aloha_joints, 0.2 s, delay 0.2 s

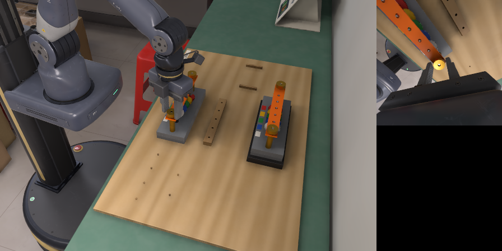R joints 6 26 96 0 58 -80, 460 -43 913, 0 0 -100, 96 -27 0, 34. Torso joints 447. Base. Camera 773 -647 1521, -29 66 -70, 92 40 0
[0.109, 0.459, 1.676, 0.001, 1.008, -1.404, 0.31, 0.447, 0.000, 0.000, 0.000]

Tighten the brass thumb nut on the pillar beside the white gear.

[0.108, 0.458, 1.675, 0.004, 1.008, -1.898, 0.00, 0.447, 0.000, 0.000, 0.000]
